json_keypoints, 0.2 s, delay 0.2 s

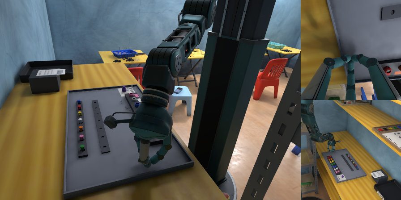R 462 234 36, 0 0 -100, -78 -63 0, 4, tips 0 -10 152, 9 5 152, -9 5 152. Base. Camera 671 536 394, -50 -74 -46, -84 54 5
{"arm": {"points": [461.4, 234.8, 155.5, 470.8, 241.9, 35.5, 452.4, 227.0, 35.5], "thumb": [0.0, -9.7, 152.4], "index": [8.7, 5.0, 152.2], "middle": [-9.4, 5.4, 152.4]}, "base": [0.0, 0.0, 0.000]}

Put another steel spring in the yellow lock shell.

{"arm": {"points": [443.8, 201.9, 178.7, 451.8, 207.9, 58.7, 436.2, 195.3, 58.7], "thumb": [0.0, -7.6, 151.1], "index": [4.6, 2.7, 150.1], "middle": [-5.4, 3.2, 150.0]}, "base": [-0.1, 0.0, 0.000]}
